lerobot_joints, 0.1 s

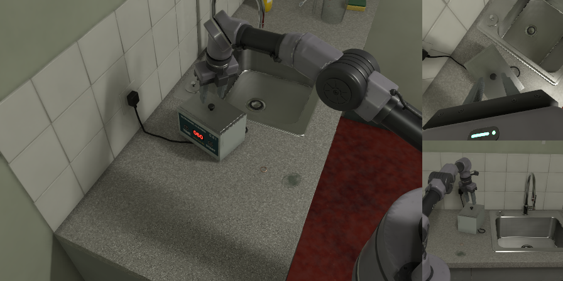R joints -30 67 32 -29 80 4, 656 329 193, 24 2 -97, 8 -100 0, 46. Torso joints 269. Camera -146 618 939, 63 -22 -74, -34 -94 -1
{"j1.pos": -29.9, "j2.pos": 67.0, "j3.pos": 32.4, "j4.pos": -29.1, "j5.pos": 80.3, "j6.pos": 3.9, "grip.pos": 42, "t1.pos": 269.3}

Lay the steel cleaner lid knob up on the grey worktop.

{"j1.pos": -29.9, "j2.pos": 66.9, "j3.pos": 32.7, "j4.pos": -29.0, "j5.pos": 80.0, "j6.pos": 4.1, "grip.pos": 42, "t1.pos": 269.2}
